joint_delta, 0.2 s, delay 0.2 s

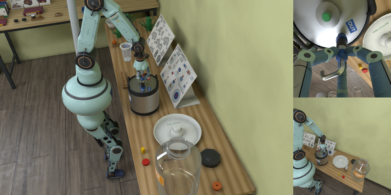R joints 15 8 137 3 30 50, 307 -84 313, 1 0 -100, 38 -93 0, 16, tips 0 -16 145, 13 7 146, -14 8 146. Torso joints 318. Base. Camera 110 -1510 1460, 11 73 -67, 98 -20 -6

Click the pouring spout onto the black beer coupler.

R499523502502475499485t500519489i475486483m524486483
